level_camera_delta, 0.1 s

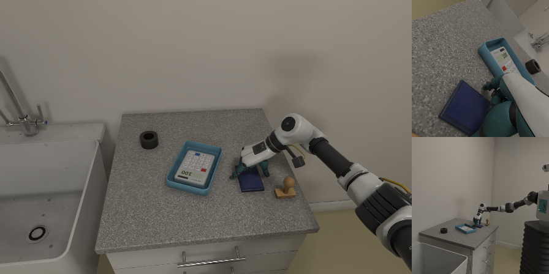R 163 660 570, -1 100 9, -99 0 -11, 72, tips 15 -12 123, 15 106 124, 6 43 74, -10 40 66, -21 39 60. Camera 675, 2 66 76, 100 -3 0

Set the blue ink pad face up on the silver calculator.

R500500500500500500487t500515502i500488502m500500500r500500499l500500500
